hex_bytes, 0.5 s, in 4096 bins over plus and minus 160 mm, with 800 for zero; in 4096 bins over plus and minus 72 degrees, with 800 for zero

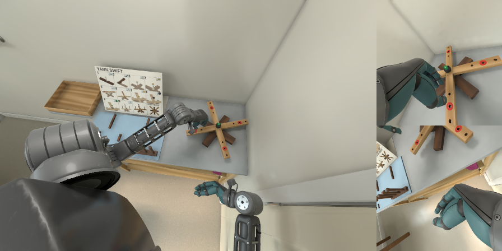R 41 706 50, -94 33 -11, 22 80 55, 10, tips 15 34 125, 21 59 125, 4 59 125, -12 60 122. L 62 701 373, 0 100 0, -82 1 -57, 29, tips 15 -25 124, 24 -69 126, 6 -69 126, -10 -40 66. Base. Head 61 62. Camera 878, 0 88 47, 100 0 0

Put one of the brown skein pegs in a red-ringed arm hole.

800800800800800800E5380080080080080080080080080080080080068DDBF7F5801805826B2D800800800800800800800800800800800800800800800800800
